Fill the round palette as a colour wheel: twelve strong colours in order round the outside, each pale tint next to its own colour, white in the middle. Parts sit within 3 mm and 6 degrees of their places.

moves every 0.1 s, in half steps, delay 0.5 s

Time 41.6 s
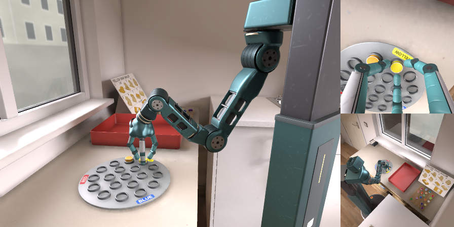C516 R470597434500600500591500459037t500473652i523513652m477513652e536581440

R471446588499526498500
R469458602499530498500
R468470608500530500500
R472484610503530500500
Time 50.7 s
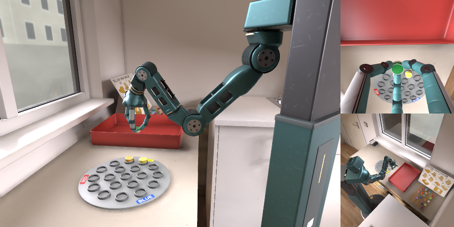C516 R463577455499600501581501442025t500480652i518511652m482511652e521571445

R551534409497468500500i489497496
R544540423498472501500i489497495
R534544440500478500500i489497495
R523542460499484498500i488497495
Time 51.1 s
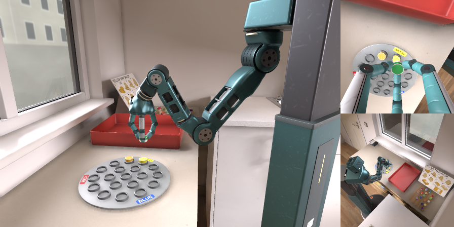C516 R473580433500600501592500461025t500480652i518511652m482510652e528575435

R511534478i489497496m508496497
R504522492i489497496m508496497
R502512499i489497496m508496497
Ri488497496m508496497
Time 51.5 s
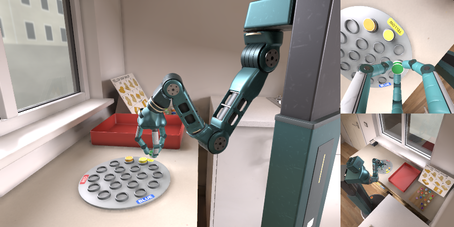C516 R483587416499600501598501482025t500480652i519511652m482511652e539581430

Ri488497496m508496497
R500498500i488497496m508496497
Ri488497495
Ri488497495
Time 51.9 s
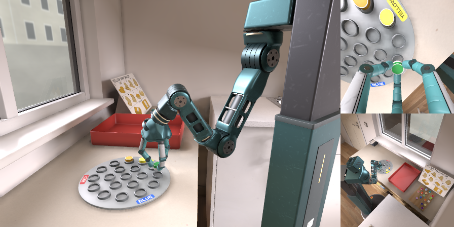C516 R485593412501600500599500487025t500480652i519511652m482511652e543583431

R500498500i488497495
Ri488497495
Ri488497495m508496496
Ri488497495m508496496
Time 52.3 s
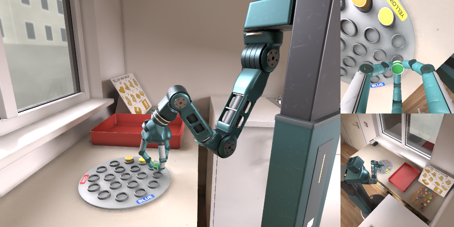C516 R485593412500600500599500487025t500480652i519511652m482511652e543583431

Ri488497495m508496496
R498502501i488497495m508496497
R498512501i488497495m508496497
R500524503i488497495m508496497
R500528503501498502500i488497495
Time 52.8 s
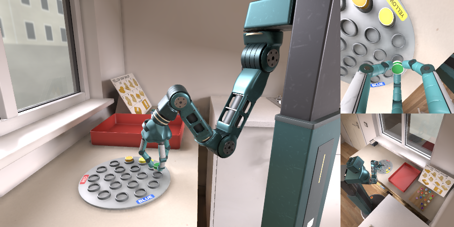C516 R485593412500600500599500487025t500480652i518511652m482511652e542583431

R500524503i488498495
R500518500500500500500i488498495
R500512500i488498495m509496496
Ri488498495m509496496
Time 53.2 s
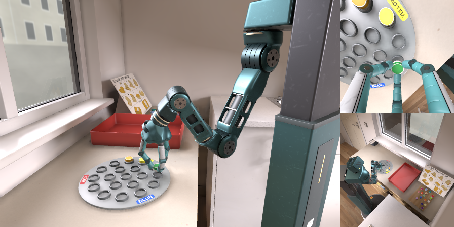C516 R485595412500600500599500487025t500480652i518511652m482511652e544583432

Ri488498496m509496497
Ri488498496m509496497
Rt499508497i488498496m509496497
Rt500506497i491498496m506497497
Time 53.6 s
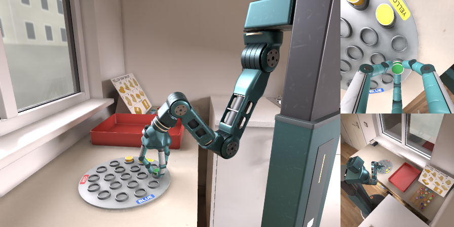C516 R485599412500600500599500487025t500480652i518511652m482511652e546585433

Rt500502499i497499499m502499499
Rt500499500i501500500m499500500
Rt500499500i501501500m499501500
Rt500498500i502501500m498501500
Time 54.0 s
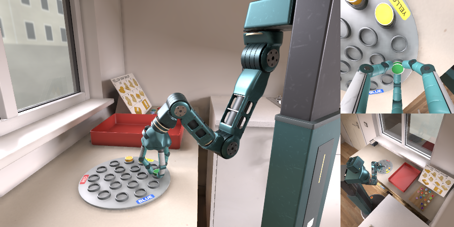C516 R485599412500600500599500487025t500480652i519511652m482511652e546585433

R500498500t500498500i502501500m498501500
Rt500496500i503502500m497502500
Rt500496500
hold
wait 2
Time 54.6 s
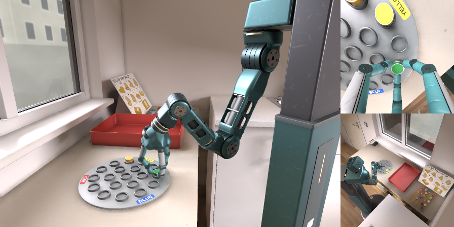C516 R485599412500600500599500487030t500478652i521512653m480512652e546585433

R500492500
R500482503
R494468509500502500500
R488460518500506500500
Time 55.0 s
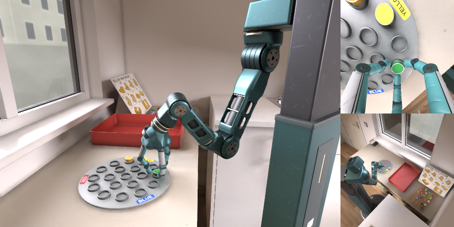C516 R485599412500600500599500487037t500473652i523513653m477513652e546585433

R478450535500512500500
R469448551500516500500
R458448569500520500500
R450452581500524500500
R444460590500528500500
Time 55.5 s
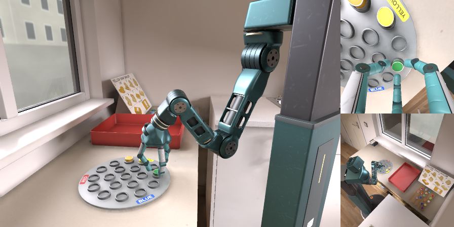C516 R484595413500600500599500486037t500473652i523514653m477513652e542583432

R444468595502528499500
R445476597502526499500
R447482598501524502500
R448490600501524502500
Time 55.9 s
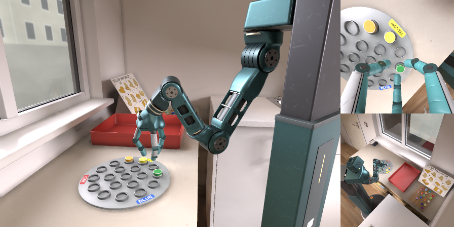C516 R477584424500600500597500474037t500473652i523514653m477513652e531577435

R450494603501524502500
R454498605501524502500
R457500606501524502500
R462500607500522500500
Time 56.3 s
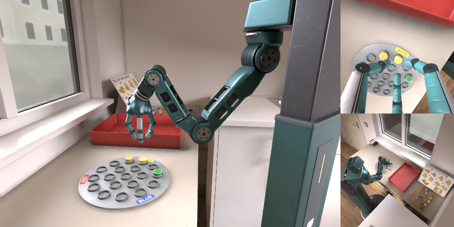C516 R465578444501600500590499456037t500473652i523514653m477513652e521571443

R469498609501522502500
R476498612501522502500
R481500613501522502500
R490500612501522502500
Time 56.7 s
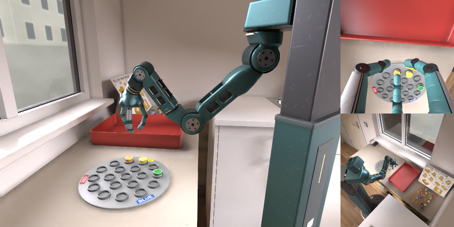C516 R455577465500600500581500442037t500473652i523514653m477513652e515565454

R500500612501522502500
R510498612501522502500
R519500611500522500500
R528498610501522502500
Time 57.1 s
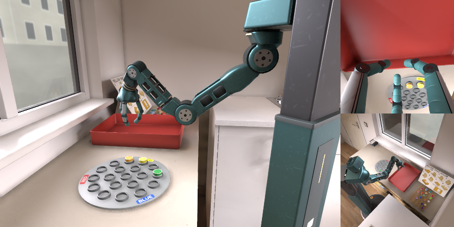C516 R449577487501600500571499430037t500473652i523514653m477513652e512559466

R538500607501522502500
R546500604503522500500
R553500600502522499500
R560498597500522500500
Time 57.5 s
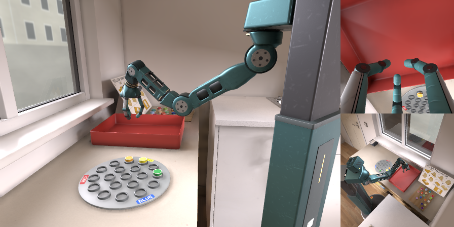C516 R449577510500600500559500419037t500473652i523514653m477513652e512554478

R565498594500522500500
R570500590500520500500
R572500586502520499500
R578502584502522499500
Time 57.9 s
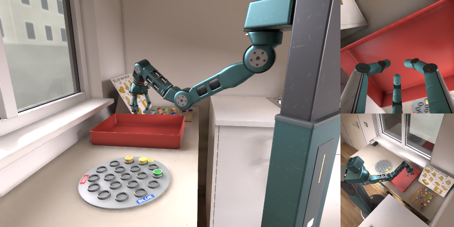C516 R457577532500600500546500411037t500473652i523514653m477513652e515551489

R579504582500522500500
R582510579500522500500
R583512577500522500500
R583520574502520499500
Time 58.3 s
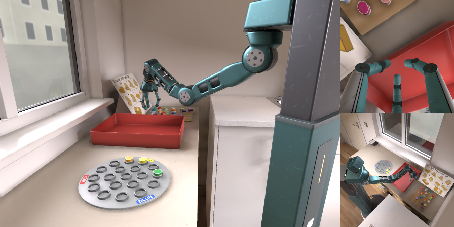C516 R470577551500600499532499405037t500473652i523514653m477513652e522550499

R582524572503520500500
R580534569500520500500
R573538563500518500500
R560542551502514499500
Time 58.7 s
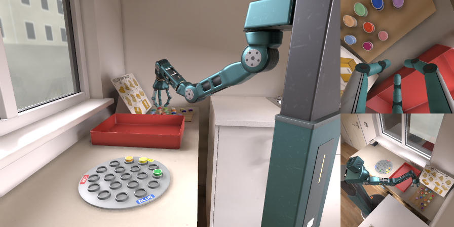C516 R487578568500600499517499401037t500473652i523514653m477513652e530549507

R542546536502510499500
R524540520
R511530509501502502500
R504516502
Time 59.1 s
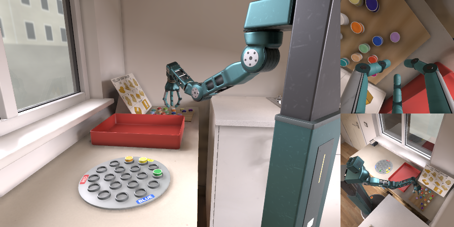C516 R503584583500600499502499400037t500473652i523514653m477513652e538549514

hold
R500500500
hold
hold
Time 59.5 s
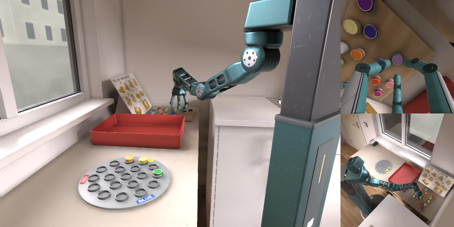C516 R511592590500600500496500400037t500473652i523514653m477513652e542549516

hold
hold
R500502500
hold
hold
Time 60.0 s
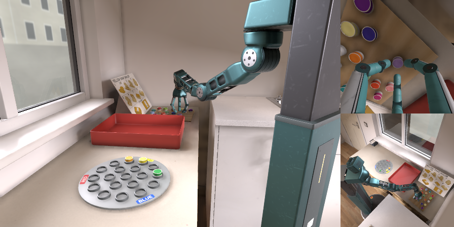C516 R511594590499600500496500400037t500473652i523514653m477513652e542550516

hold
R502510499
R502518499
R502522499
R503520500
R503514500
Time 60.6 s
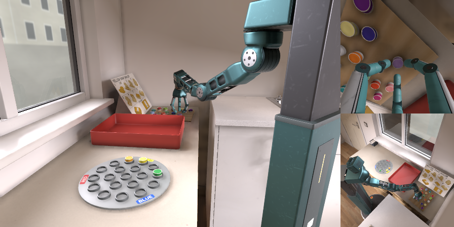C516 R511594590499600500496500400037t500473652i523514653m477513652e542550515

R500508500
hold
R500502500
hold
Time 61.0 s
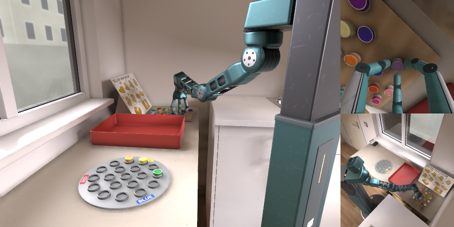C516 R512598590500600500496500400037t500473652i523514653m477513652e543551515

hold
Rt500503500i497498500m502499500
Rt500505500i495497500m504497500
Rt500505500
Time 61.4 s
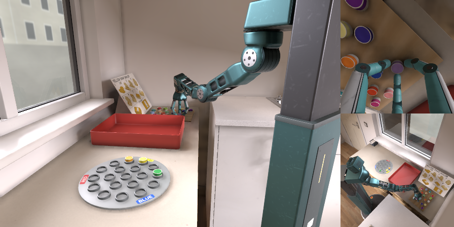C516 R512599590499600500496500400037t500473652i523514653m477513652e543552515

Rt500505500i495497500m504497500
Rt500505500i495497500m505497500
Rt500501499i498499499m502499499
Rt500505497i493496496m507496496
Rt500509495i488493493m512493493
Rt500511495i485492492m514492493
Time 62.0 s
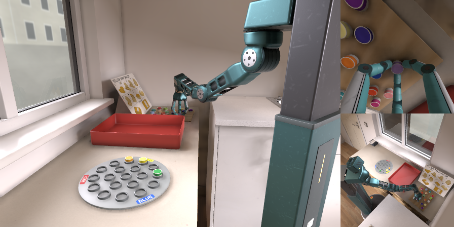C516 R512599590499600500496500400027t500478653i519511653m481511653e543552515

R499490498i486492493
R498480497t500507498i491495496m509495496
R494466492
R490456482499498498500
R483448468499494498500t500507497
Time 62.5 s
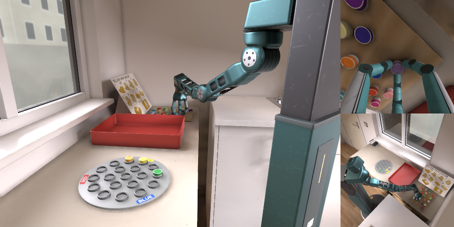C516 R512599590499600500496500400025t500479652i518510652m482510652e543552515

R473442451500490500500
R464444430500488500500t500508496i490494495
R455450414500486500500t500509496i489493494m511494495
R448460405499482498500t500510496i487492494m512493494
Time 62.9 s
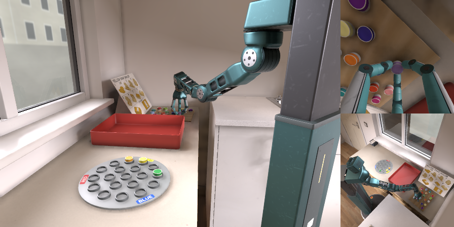C516 R511595589499600500496500400025t500479652i518510652m482510652e542551514

R446470398499480498500i487492493m513492493
R445480397499478498500m513492494
R447488396497478500500
R448494395497478500500
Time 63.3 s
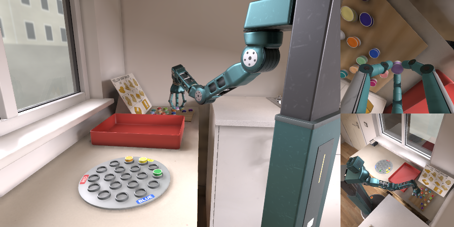C516 R505583577500600501503501400025t500479652i518510652m482510652e538555509

R450498396498478501500
R450502393500476500500
R452502392499476498500
R453500391499474498500
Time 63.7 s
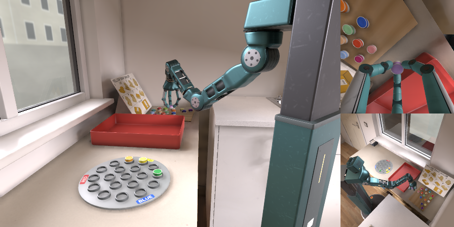C516 R495578557500600501518501402025t500480652i518510652m482510652e532561499

R455500393497474500500
R456500392498474501500
R458500390498474501500
R461500388500472500500
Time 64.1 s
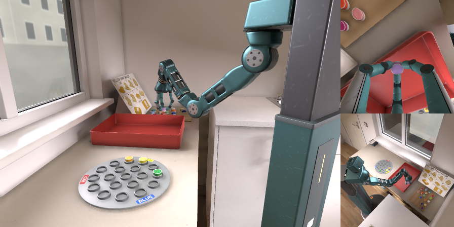C516 R484577535500600501533501406025t500480652i518510652m482510652e528566487

R464500389500472500500
R465500388497472500500
R467500389497472500500
R468500388498472501500
